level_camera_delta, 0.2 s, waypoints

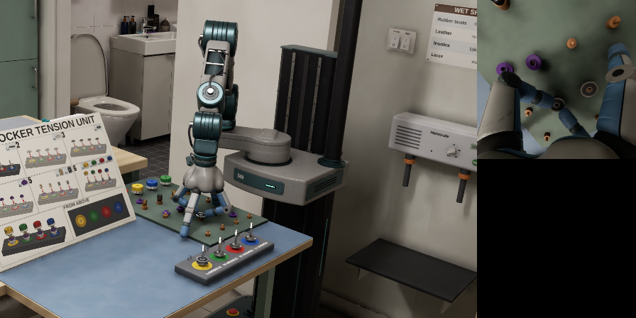R -40 710 1651, 0 100 2, 95 0 -32, 17, tips 0 -18 128, 115 0 145, 0 18 128, -116 0 145. Base. Camera 722, 3 31 95, 100 -9 0

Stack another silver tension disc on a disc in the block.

R500486500500500500485t500502498i497500502m500496497r506500504 B500500500
